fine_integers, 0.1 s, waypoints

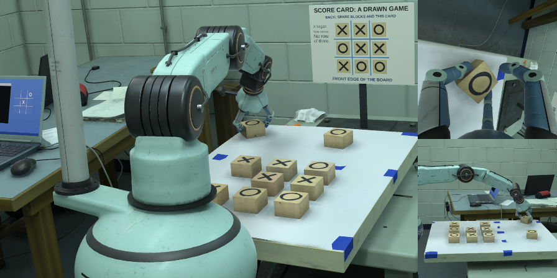R 746 374 42, 40 43 -81, 92 -19 35, 63, tips 0 -41 147, 30 17 146, -36 22 147. Base. Camera -882 -836 657, 73 61 -31, 62 -78 -10
74646,37365,4195,-21832,-19611,-9512,6253,0,-4079,14709,3018,1729,14640,-3576,2245,14720,0,0,0

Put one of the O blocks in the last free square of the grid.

74661,37391,4278,-21886,-19502,-9554,3651,0,-2851,14370,2118,1229,14340,-2233,1126,14262,58,43,7
